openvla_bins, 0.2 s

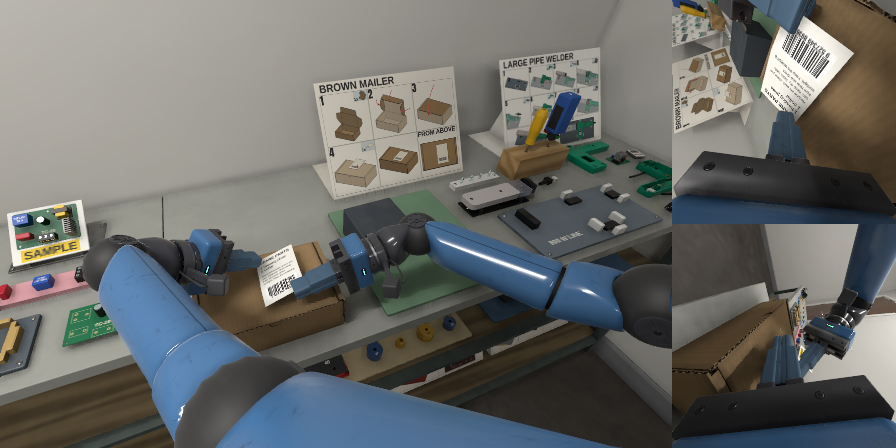R -60 108 577, -91 40 -9, -23 -67 -70, 0. L -154 65 624, 57 5 82, -41 88 23, 0. Base. Camera 566, 1 -75 -66

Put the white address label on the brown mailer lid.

128 134 132 128 128 128 0 139 132 137 128 128 128 0 128 128 128
